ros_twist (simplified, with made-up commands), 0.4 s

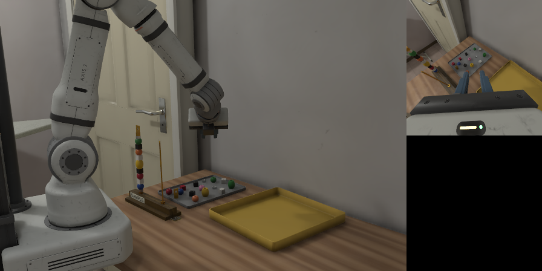R 491 91 275, 37 66 -66, 87 -49 0, 25. Base. Camera -159 -1109 614, 45 86 -24, 88 -47 -3

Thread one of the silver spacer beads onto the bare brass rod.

twist: {linear: {x: 0.008, y: 0.063, z: -0.139}, angular: {x: -0.23, y: 0.11, z: 0.45}}
gripper: {position: 0.025}
cmd_vel: {linear: {x: 0.000, y: 0.000}, angular: {z: 0.000}}
